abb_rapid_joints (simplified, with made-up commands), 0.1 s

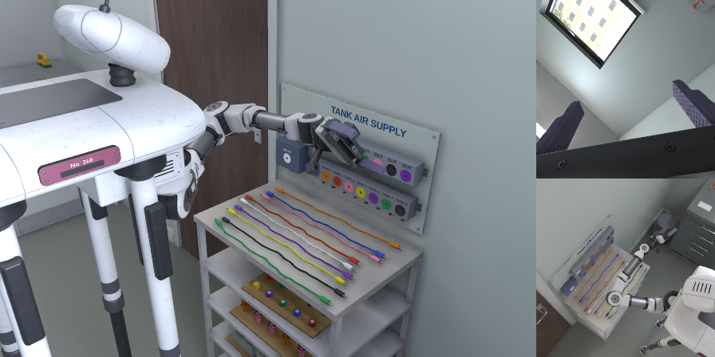R joints -37 100 71 126 -14 14 31, 502 -381 497, -28 -95 14, 57 -28 -77, 110. Torso joints 664. Base. Camera -256 -932 924, 59 66 -47, 75 -66 0
MoveAbsJ [-36.9,99.5,71.0,125.6,-14.1,14.3,31.4], v10, fine, tool0;
g_MoveTo 110.0;
Set_torso [664.4];
Set_base [0.0,0.0,0.0];

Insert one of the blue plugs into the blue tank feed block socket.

MoveAbsJ [-40.1,98.1,71.6,128.8,-26.4,-2.3,19.9], v400, fine, tool0;
